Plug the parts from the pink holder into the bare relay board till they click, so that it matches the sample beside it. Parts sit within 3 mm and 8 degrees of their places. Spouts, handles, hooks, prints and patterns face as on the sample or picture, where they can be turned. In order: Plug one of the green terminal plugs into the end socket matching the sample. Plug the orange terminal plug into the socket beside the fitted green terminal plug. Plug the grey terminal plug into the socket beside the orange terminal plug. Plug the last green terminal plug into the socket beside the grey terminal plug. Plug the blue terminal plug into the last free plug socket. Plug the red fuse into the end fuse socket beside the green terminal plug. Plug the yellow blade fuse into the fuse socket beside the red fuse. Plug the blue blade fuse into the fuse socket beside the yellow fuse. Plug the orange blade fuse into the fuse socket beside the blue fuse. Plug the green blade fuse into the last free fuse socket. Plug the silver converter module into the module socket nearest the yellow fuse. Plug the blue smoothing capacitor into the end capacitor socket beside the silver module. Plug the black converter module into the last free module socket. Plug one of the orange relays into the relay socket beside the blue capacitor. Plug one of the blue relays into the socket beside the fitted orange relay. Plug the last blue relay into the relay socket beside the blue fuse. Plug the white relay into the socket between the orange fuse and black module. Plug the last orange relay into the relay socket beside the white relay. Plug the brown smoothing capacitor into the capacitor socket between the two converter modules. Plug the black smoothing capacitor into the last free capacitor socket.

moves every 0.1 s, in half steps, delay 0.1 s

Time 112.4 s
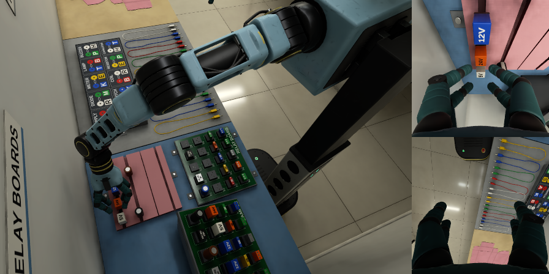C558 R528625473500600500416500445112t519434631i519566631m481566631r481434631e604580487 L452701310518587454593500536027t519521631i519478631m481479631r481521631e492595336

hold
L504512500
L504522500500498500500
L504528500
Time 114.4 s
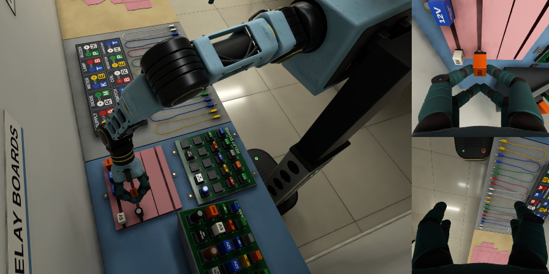C558 R529625473501600500416500445112t519434631i519566631m481566631r481434631e604581487 L469692314517587453593501537015t519515630i519484630m481494627r481506627e496580329

L634480530t499490497i500517493m500505498r500495498
L634486530t500491498i500515495m500503499r500497499
L636490530499500498500t500492498i500513496m500502500r500498500
L636496530t500494498i500510496m500499500r500501500
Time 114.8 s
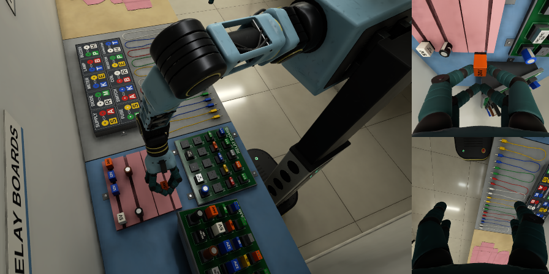C558 R529625473501600500416500445112t519434631i519566631m481566631r481434631e603581487 L492689319517587453593502537016t518515631i519483631m481494627r481506627e502570326

L634500530500500500500t500492497i500513495m500502499r500498499
L634508530t500484492i500526487m500514492r500486492e495516498
L632516531t500475486i500537476m500526482r500474482
L623534531t500473485i500541472m500529479r500471479
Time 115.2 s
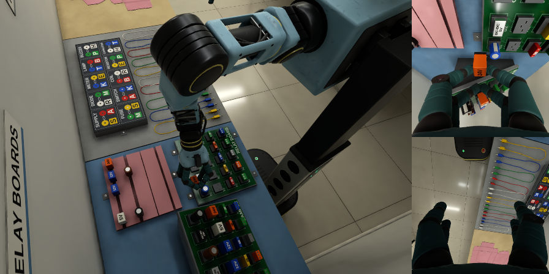C558 R529625473500600500416500445112t519434631i519566631m481566631r481434631e603581487 L515689325516587453593502536015t518514630i519483631m481494627r481506627e502568327

L609548524t500472484i500543469m500530477r500470477
L577556512t500471483i500544466m500531475r500469475
L544554500500500500500
L520536496
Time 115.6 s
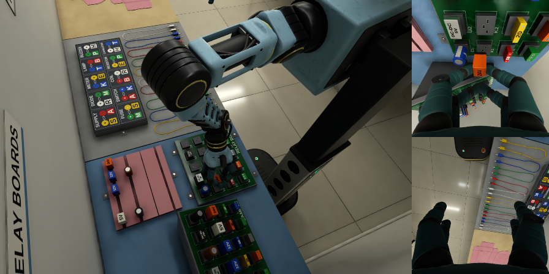C558 R529625473500600500416500445112t519434631i519566631m481566631r481434631e603580487 L531698328516587453593502536014t518514630i519484631m481495626r481505627e497581329

L509518496
hold
hold
hold
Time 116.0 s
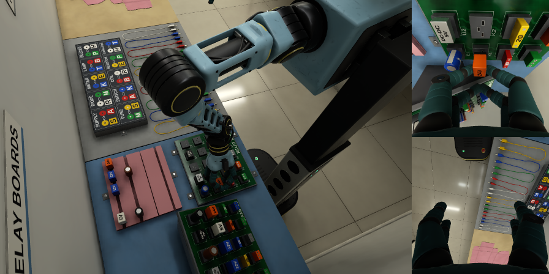C558 R529625473500600500416500445112t519434631i519566631m481566631r481434631e603580487 L533701328516587453593502536014t518514630i519484631m481495626r481505627e495587330

L502500499499502503500
L504500498498502505500
L505502496
L507506495
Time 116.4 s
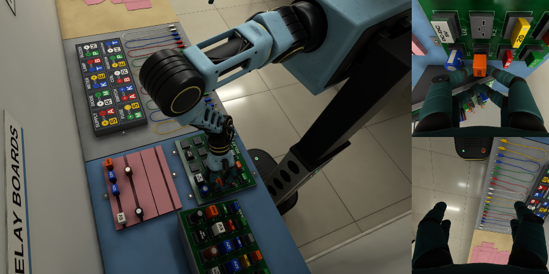C558 R529625473500600500416500445112t519434631i519566631m481566631r481434631e603580487 L533701328515586452593504536014t518514630i519484631m481495626r481505627e495588330

L505508496
L503510497
L501512497
L501514497
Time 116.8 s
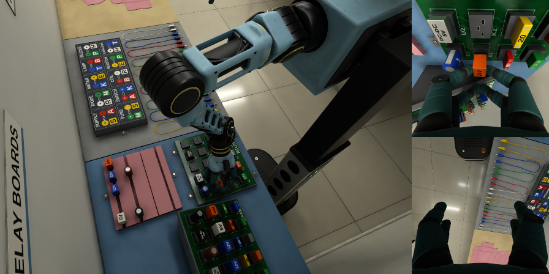C558 R529625474500600500416500445112t519434631i519566631m481566631r481434631e603580487 L533703327514586452593504535014t518514630i519484630m481495626r481505627e495589331

L500518496i499545465m500531474r500469474
L500520496t501471482i499546463m500532473r500468473
L500518496t501470481i500545465
Lt500469480i500546463m500533471r500467471
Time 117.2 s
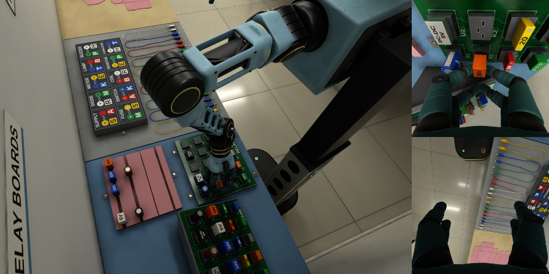C558 R529625474500600500416500445112t519434631i519566631m481566631r481434631e603580487 L533704327514587452593505536014t518513629i519484630m481495626r481505626e494590331

L499504498i500547462m500534470r500466470
L502500499t500468478i500547460m500535468r500465468
L502498499t501467478
hold
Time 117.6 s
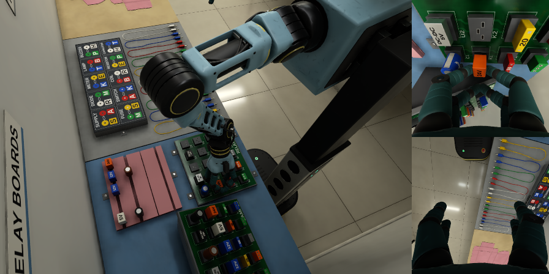C558 R529625473500600500416500445112t519434631i519566631m481566631r481434631e603581486 L533704327514587452593504535013t518513629i519484630m481496626r481505626e494591331

hold
hold
Lt500482491i500529484m500520486r500479486
L502496499500500500500t499500500i500501500m500499500r500499500
L502480499t500502500i500498500m500498500r500502500
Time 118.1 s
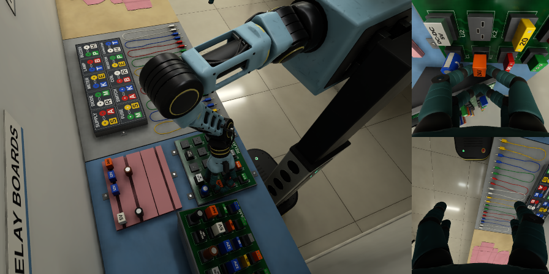C558 R529625473500600500416500445112t519434631i519566631m481566631r481434631e603580487 L533704327514586452593504535014t519514629i519484630m481495626r481505627e494591331

L496464500t500504500i500496500m500497500r500504500
L463454496m500498500
L426456496i500498500r500502500
L394466492t500501501m500492502r500508502
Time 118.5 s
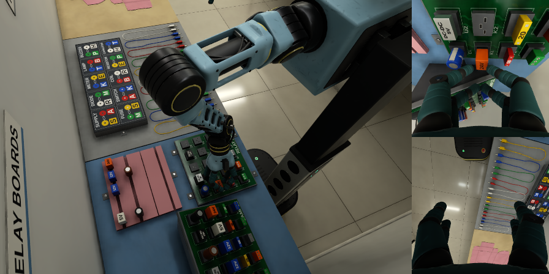C558 R529625473500600500416500445112t519434631i519566631m481566631r481434631e603580487 L531699327514586452594504535022t519518630i519480631m481492627r481508627e495585330

L376476491t500502501m500490503r500510503e522450486
L369486490499500498500t500502501i500499500m500490503r500510503
L367492491m500493502r500507502
L367496491502500499500t500502500
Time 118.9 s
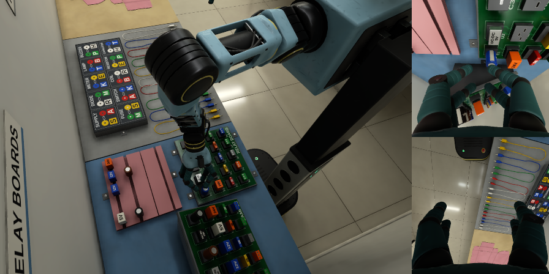C558 R529625473500600500416500445112t519434631i519566631m481566631r481434631e603581487 L511695326515586452593504535024t519520630i519479631m481483629r481517629e499575327

L367498491502500499500m500497501r500503501
L367500491
L367502491t500500501
L367506491502500499500
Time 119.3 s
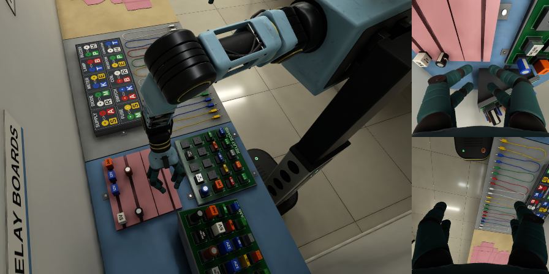C558 R529625473500600500416500445112t519434631i519566631m481566631r481434631e604581487 L487694324516586452593502536027t519522630i519479631m481479631r481521631e498576328

L367508491
L369514490
L376520491
L398528493500500500500
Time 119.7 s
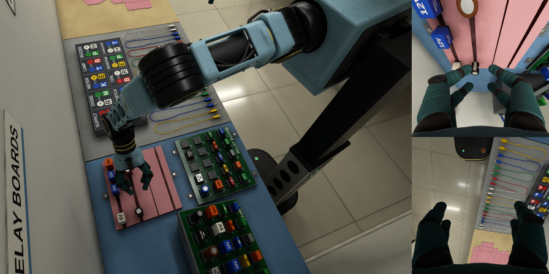C558 R529625473500600500416500445112t519434631i519566631m481566631r481434631e604581487 L463696323518587453593500537027t519521631i519479631m481479631r481521631e494585332

L428532495
L460524498
L486512498
hold
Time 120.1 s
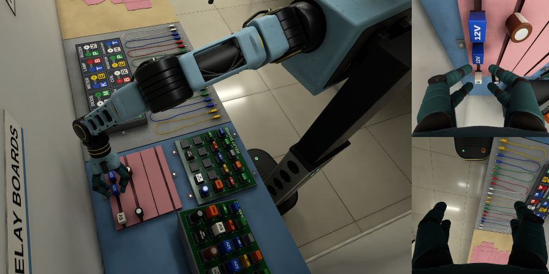C558 R528625473500600500416500445112t519434631i519566631m481566631r481434631e604581487 L448701322519587454593499537027t519521631i519479631m481479631r481521631e491598338

hold
hold
hold
hold
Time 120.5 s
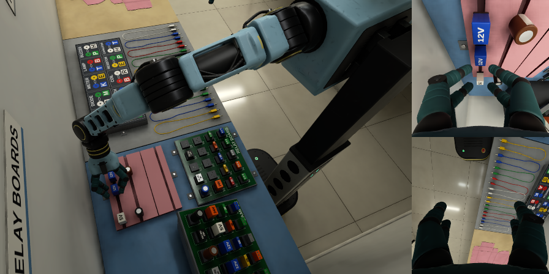C558 R529625473500600500416500445112t519434631i519566631m481566631r481434631e604581487 L447701322518587453593500537027t519521631i519479631m481479631r481521631e490598339

L503512501
L503522501
L502528499
L502524499
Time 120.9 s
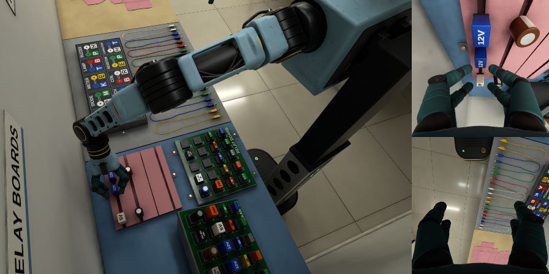C558 R529625473500600500416500445112t519434631i519566631m481566631r481434631e604581487 L447703322518587453593500537027t519521631i519479631m481479631r481521631e490600340

L504516498
L504508500
hold
Lt500495499i500504500m500505500r500496500
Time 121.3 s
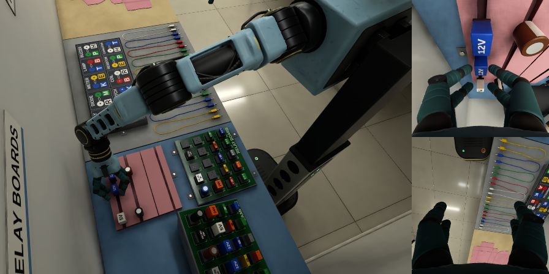C558 R528625473500600500416500445112t519434631i519566631m481566631r481434631e604581487 L447707322518587453593500537027t519521631i519479631m481479631r481521631e490603341

hold
L503494501t500496500i500504500r500496500
L503486501t500496499i500505499m500505499r500495499
L507476501t500486494i500521491m500521491r500479491
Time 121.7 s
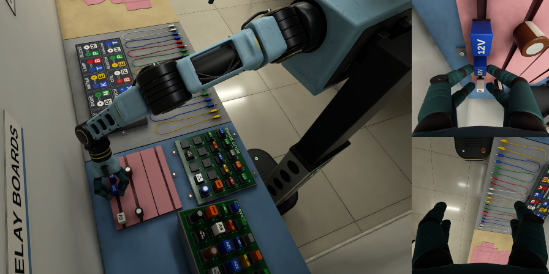C558 R529625473500600500416500445112t519434631i519566631m481566631r481434631e604581487 L447707322518587453593500537020t519517631i519482631m481483631r481518631e490603341

L533470505t500477488i500534481m500533481r500467481
L565468513t500479490i500532482m500527484r500473484
L598470520t500482492i500528486m500516491r500484491
L621474525500500500500t500485495i500525489m500512494r500488494
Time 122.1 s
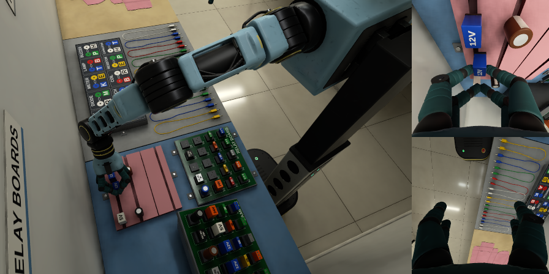C558 R528625473501600500416500445112t519434631i519566631m481566631r481434631e604581487 L451703323518587453593501536015t519514629i519484630m481495626r481506626e491597337

L634480530t500487495i500522490m500510495r500490495
L637484533t500488496i500520492m500508496r500492497e519452474
L639488533500498500500t500491497i500516494m500505498r500495498e520462476
L639490533t500493498i500513496m500502500r500498500
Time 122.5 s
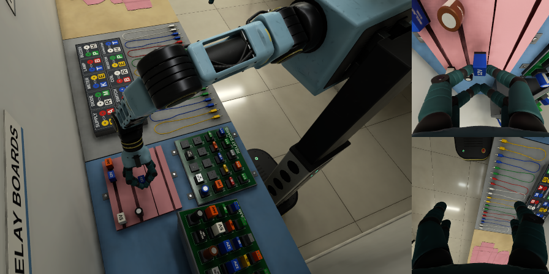C558 R529625473500600500416500445112t519434631i519566631m481566631r481434631e604581487 L473699328517587453593502536015t519515630i519483630m481495627r481506627e494585331

L639490533t500495499i500510497m500499501r500501501
L639492533t500492498i500514495m500502499r500497499
L638494531500500500500t500482492i500527486m500516490r500483490
L638496531t500473485i500539474m500528479r500471479
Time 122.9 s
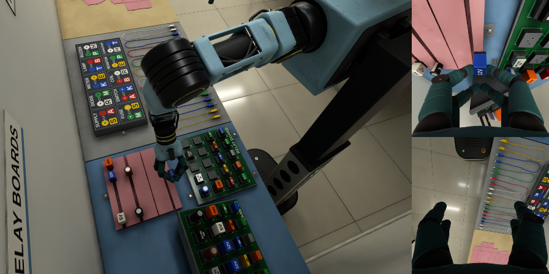C558 R529625473501600500416500445112t519434631i519566631m481566631r481434631e604581487 L496698333516587453593502536016t519515631i519483631m481493628r481507628e497580329

L638500531i500539475m500527481r500473481
L629504530500498500500i500540474m500527481r500473481
L602514518t500473485i500541472m500528479r500472479
L569524507m500529479
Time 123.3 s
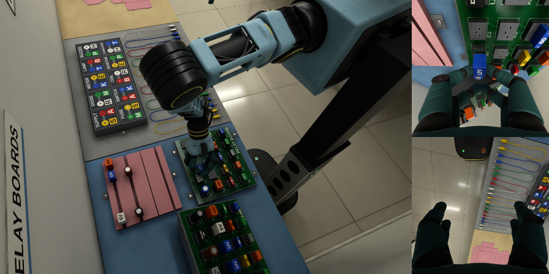C558 R529625473500600500416500445112t519434631i519566631m481566631r481434631e603581487 L520698339516587453593503536014t519514630i519484631m481495627r481505627e495584330

L537522499
L516512497
hold
hold
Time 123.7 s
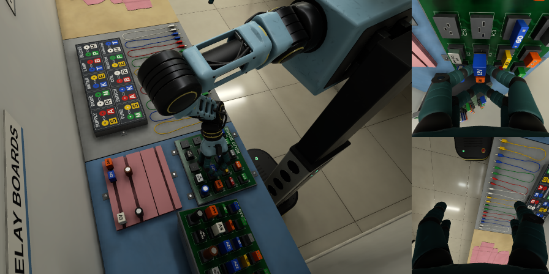C558 R528625473500600500416500445112t519434631i519566631m481566631r481434631e603581487 L528701340516587453593503536014t519514630i519484631m481495627r481505627e494590332

hold
L504498498499502498500t500474486i500540473m500527480r500473480
L503500497498506496500
L504504494
L504506494
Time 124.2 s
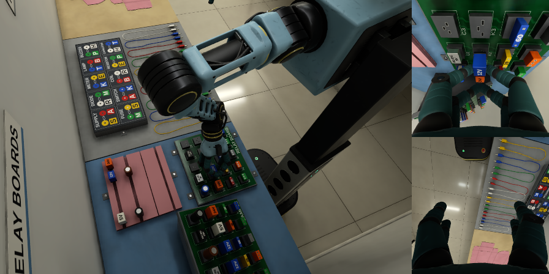C558 R529625473500600500416500445112t519434631i519566631m481566631r481434631e603581487 L528701339516586452594502535014t519514630i519484631m481495627r481505627e494590332

L504508494
L503508497
L501512497
L501514497
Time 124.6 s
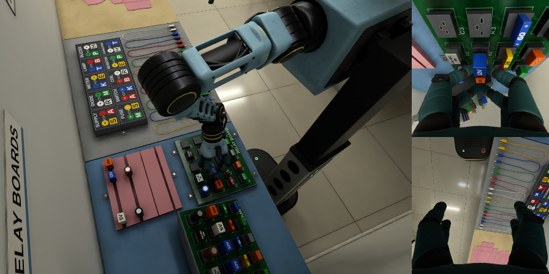C558 R529625473500600500416500445112t519434631i519566631m481566631r481434631e603581487 L529702339516586452594501534014t519514630i519484631m481495627r481505627e493591333

L501518497
L500520496
L500518496t500473485i500541472m500528479r500472479
Lt500472484i500542471m500529477r500471478
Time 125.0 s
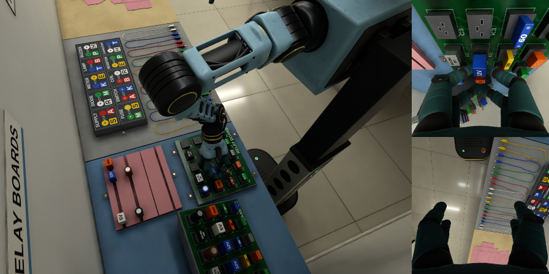C558 R529625474500600500416500445112t519434631i519566631m481566631r481434631e603580487 L529703338516586452594502534014t518513630i519483631m481495627r481505627e493592333

L500506500
L502500499
L502500499
hold
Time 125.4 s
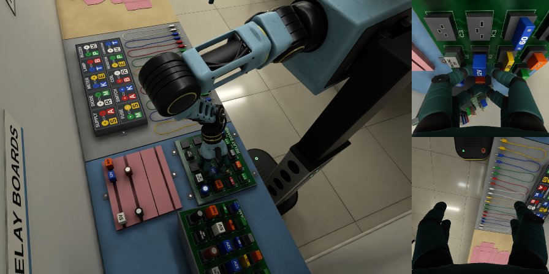C558 R529625474500600500416500445112t519434631i519566631m481566631r481434631e603581486 L528704339516586452594501534014t518513630i519483631m481495627r481505627e493592333

hold
hold
L502500499t500485493i500524488m500516490r500484490
L502496499t500501500i500501500m500499500r500499500
L502480499t500502500i500498500m500498500r500502500
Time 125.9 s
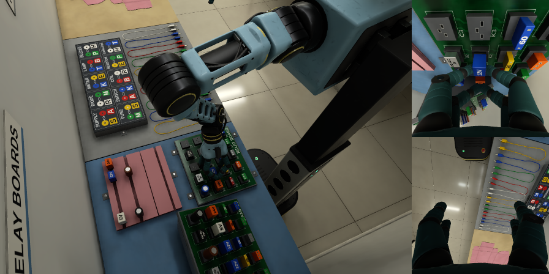C558 R529625473500600500416500445112t519434631i519566631m481566631r481434631e603581487 L528704339516586452594501534015t518514630i519483631m481495627r481505627e493592333

L496466500t500504500i500496500m500496500r500504500
L464456498t500503500i500496500m500497500r500504500
L426460496i500498500
L392470493t500502500m500492502r500507502
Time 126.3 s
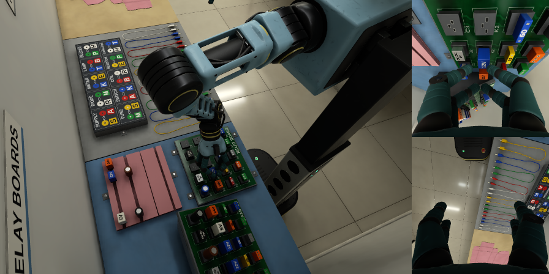C558 R529625473500600500416500445112t519434631i519566631m481566631r481434631e603581487 L525698339516586452594501534023t519518630i519479631m481491627r481509627e494588332

L376482491t500502501m500491503r500509503e515464485
L369490490t500502501m500491503r500509503
L367494491500498500500m500493502r500507502
L369496490t500501500
